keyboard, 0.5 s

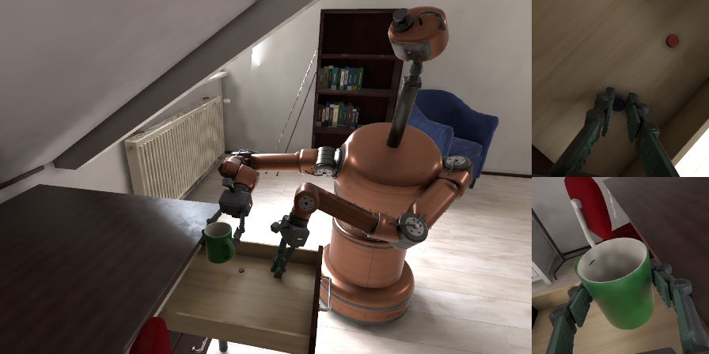R -135 560 766, -27 35 -90, -96 0 29, 76. L 43 717 829, -32 94 -10, -31 0 95, 19. Camera 742, 0 42 91, 100 -1 0

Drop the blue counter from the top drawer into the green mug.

R> x8 L> a11 r90 s52 k1 e2 j5 x5
